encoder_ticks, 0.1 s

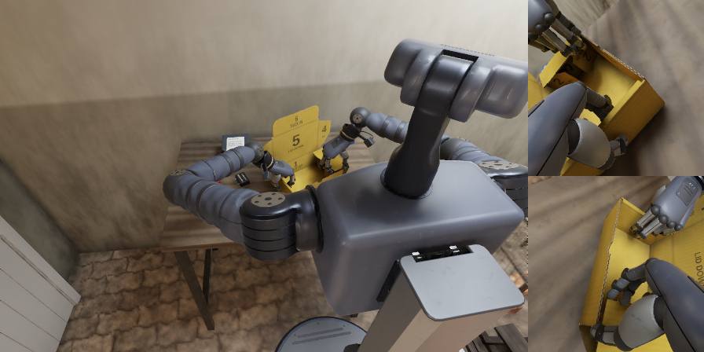R joints 60 30 -66 79 85 -74 -56, 545 -102 77, 5 -16 -99, -10 98 -16, 35, tips 24 14 125, 23 66 125, 5 63 112, -10 41 61, -21 40 55. L joints 65 40 -88 86 99 -47 -49, 518 107 37, 2 1 -100, -11 99 1, 8, tips 15 -35 122, 22 -59 124, 6 -58 122, -10 -44 55, -22 -42 51. Torso joints 773. Base. Camera -277 274 873, 72 -9 -69, -16 -99 -4
2730,2386,1292,2942,3017,1204,1411,35,24,14,125,23,66,125,5,63,112,-10,41,61,-21,40,55,2791,2502,1050,3031,3171,1510,1491,8,15,-35,122,22,-59,124,6,-58,122,-10,-44,55,-22,-42,51,773,0,0,2048

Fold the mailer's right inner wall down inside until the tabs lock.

2724,2365,1269,2882,3003,1192,1396,19,17,41,119,23,65,124,6,68,124,-10,41,61,-21,40,55,2777,2494,1053,3002,3191,1506,1466,0,15,-43,120,21,-57,123,6,-58,122,-10,-43,56,-21,-42,51,770,0,0,2048
